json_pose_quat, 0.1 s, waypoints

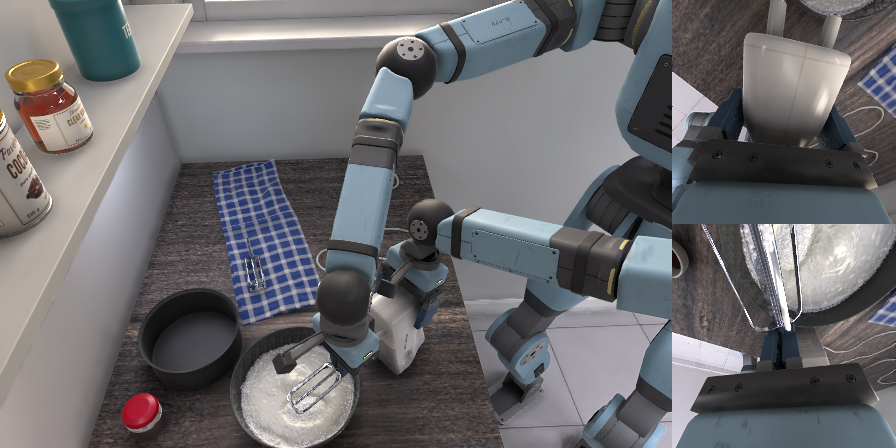R 750 -172 153, -1 0 -100, 9 -100 0, 3. L 596 -204 153, 26 2 -96, 9 -100 0, 86. Camera 982 139 842, -41 -58 -70, -81 59 -2
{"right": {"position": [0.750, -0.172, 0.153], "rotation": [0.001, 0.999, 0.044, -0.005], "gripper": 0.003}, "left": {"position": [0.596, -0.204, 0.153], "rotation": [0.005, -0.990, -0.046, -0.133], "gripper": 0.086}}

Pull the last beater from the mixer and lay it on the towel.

{"right": {"position": [0.755, -0.170, 0.154], "rotation": [0.003, 0.999, 0.048, -0.001], "gripper": 0.000}, "left": {"position": [0.596, -0.205, 0.154], "rotation": [0.004, -0.991, -0.039, -0.128], "gripper": 0.075}}
